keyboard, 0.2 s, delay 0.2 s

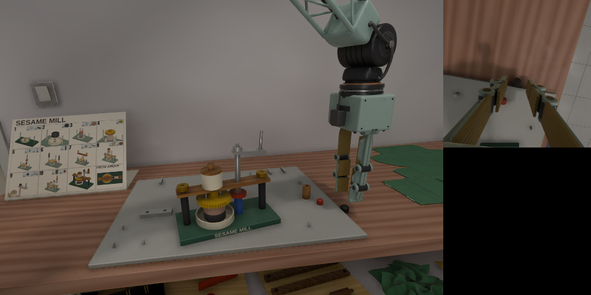R 312 305 562, -1 100 -1, 13 0 -99, 44. Base. Camera 372, -2 30 95, 100 6 0

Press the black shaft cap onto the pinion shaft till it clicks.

-
